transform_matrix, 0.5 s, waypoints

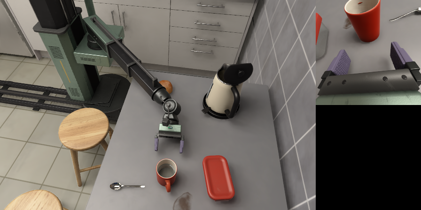R 624 -710 47, 7 -93 -37, -100 -8 -1, 94. Camera 667 -1144 896, -12 61 -78, 98 19 -1
matrix: 0.024 -0.997 0.075 0.624 -0.369 -0.078 -0.926 -0.710 0.929 -0.005 -0.370 0.047; gripper: 0.094

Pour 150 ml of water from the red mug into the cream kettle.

matrix: 0.031 -0.995 0.090 0.626 -0.308 -0.095 -0.947 -0.758 0.951 0.002 -0.310 0.058
